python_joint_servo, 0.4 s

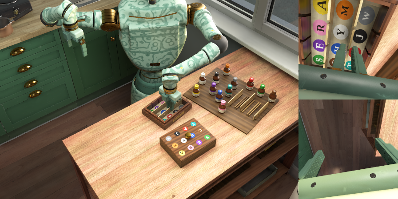R joints 165 78 -114 115 -132 160 -160, 362 -393 329, -1 1 -100, 74 67 0, 110. L joints 106 15 -105 84 122 -92 46, 540 45 52, -1 1 -100, 76 65 0, 14. Torso joints 222. Base. Camera 1656 -99 1237, -71 2 -71, 7 100 -4
right.servo_j([2.872, 1.354, -1.987, 2.008, -2.299, 2.787, -2.800])
right.gripper.move(0.110)
left.servo_j([1.855, 0.254, -1.833, 1.468, 2.125, -1.600, 0.804])
left.gripper.move(0.014)
torso.move(0.222)
base.move(0.000, 0.000, 0.000)

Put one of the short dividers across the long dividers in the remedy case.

right.servo_j([2.868, 1.353, -1.984, 2.009, -2.296, 2.784, -2.796])
left.servo_j([1.969, 0.358, -1.809, 1.571, 2.242, -1.684, 0.823])
